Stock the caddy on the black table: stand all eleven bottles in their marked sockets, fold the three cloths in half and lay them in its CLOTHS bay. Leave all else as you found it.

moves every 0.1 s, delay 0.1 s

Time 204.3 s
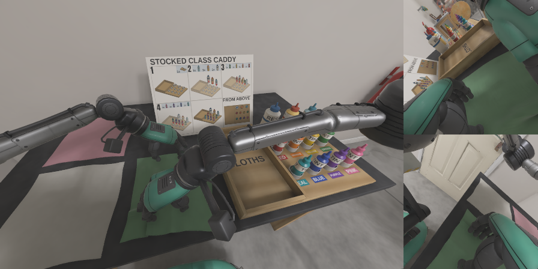C544 R483591273499600499403499476055t515512625i521582626m504582625r487581622l472584610e589530294 L477592315501600500403501477054t515488624i521419625m504419625r488418621l473416609e392551255 E491531

Rt500503500i500497500m500497500r500497500l500499500 Lt500497500i500503501m500503500r500503500l500502500
R498503499i500498500m500499500l500496500 L501504500t500496500i500502501m500501500l500503500
R496507499t500513498i500494499m500497499 L502507501t500487499i500507500m500503500r500503500
R496509499499500501500t500501500i500499500m500499500e496502502 L503508501t500499500i500501500m500501500e501500502
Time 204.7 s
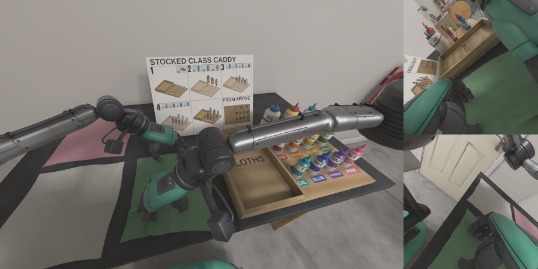C544 R482592272499600499403499476050t515515625i521579626m504580625r488579622l472581610e588530294 L477594315501600500403501477049t515485624i521422626m504420625r488421621l473419609e391552255 E491531

R497508499t500509499i500494500m500495500 L503508501500500499500t500502500m500501500
R498506499t500496500i500501500m500499500 L502507501
R499505499t500496500 L501506500
R500505500 L500505500
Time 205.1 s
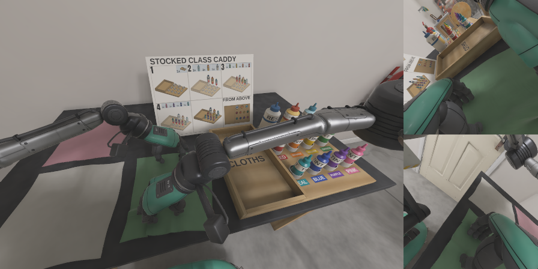C544 R481595272498600498403498476042t515520624i521576625m504577625r488579622l472580610e586531295 L478597315502600500403502477047t515484624i521422626m504422625r488421622l473419609e392552256 E491531

R500504500 L500504500
R500503500 L500503499
hold
R501503500
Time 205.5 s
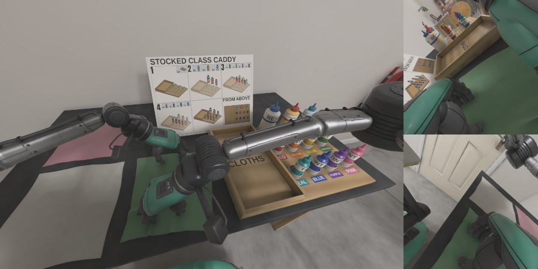C544 R481597272498600498403498476046t515516624i521578625m504578625r488579622l472580610e586532295 L478598316502600500403502477047t515484624i521422626m504422625r488421622l473419609e392553256 E491531

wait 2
R500503500500500500500t500504500i500495500m500496500r500495500l500497499 L500503500t500495500i500506500m500505500r500505500l500504500
hold
Rm500496500r500495500l500496500 Li500506500m500505500r500505500l500504500
Rt500505500i500495500m500496500r500495500l500494500 Li500507500m500505500r500505500l500505500
Rm500496500r500495500l500494500 Li500507499m500505500r500505500
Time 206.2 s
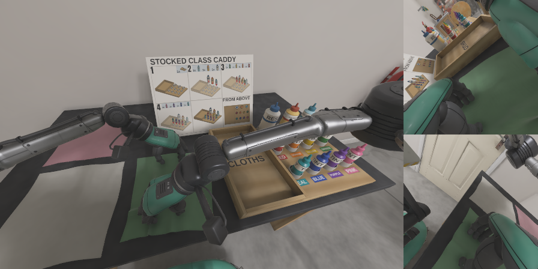C544 R481597272498600499403498476044t515516624i521576625m504574625r488574622l472577609e586532296 L478598316502600500403502477043t515484624i521425626m504426625r488426622l473423609e392553256 E491531

Ri500495500m500496500r500495500l500495500 Lt500495500i500505499m500505500r500505500l500505500
Rt500501500i500494500m500496500r500495500l500495500 Lt500495500i500503499m500505500r500505500l500505500
Rm500496500r500495500l501495500 Lt501500500m500505500r500505500l500505500
Rt500501500i500498499m500496500r500495500l501495500 Lm500505500r500505500l500505500
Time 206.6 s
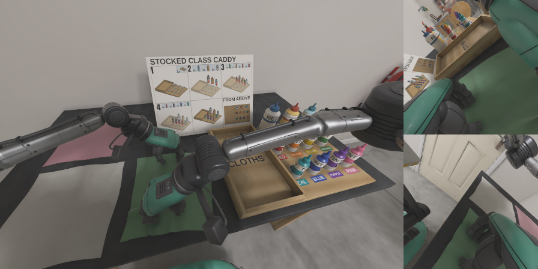C544 R481596272498600499403498476041t515516624i521575626m504569625r488567622l472569609e586532296 L478598316502600500403502477035t515481625i521430625m504433625r488433622l473430609e392553256 E491531

Rm500496500r500495500l500495500 Lm500505500r500505500l500505500
Rm500496500r500495500l500495500 Lm500506500r500505500l500505500
Rm500496500r500495500l500495500 Lr500505500l500505500
Ri500501500m500496500r500495500l500495500 Lt501493499i500502500m500502499r500499500l500501500
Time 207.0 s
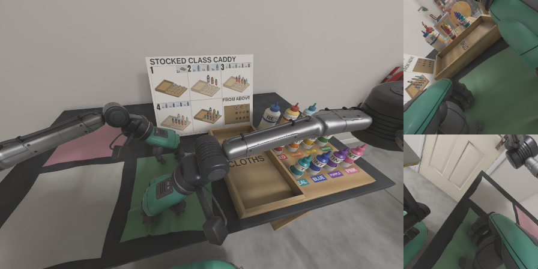C544 R481597272498600499403498476037t515516624i521573625m504564625r488561622l472563609e586532296 L478598316502600500403502477035t515483624i521430625m504437626r488439622l472436609e392553256 E491531

Rm500495500r500495500l500495500 Lt501481497i500508499m500505498r500499500
Rr500495500l500495500 Lt502472493i500513497m500508497l500499500
Rm500495500r500495500l500495500 Lt503470491i500513496m500508497r500501500l500501500
Rt501510499i500498500m500499499r500508500l500507500 Lt502480494i500512497m500507498r500504500l500504500
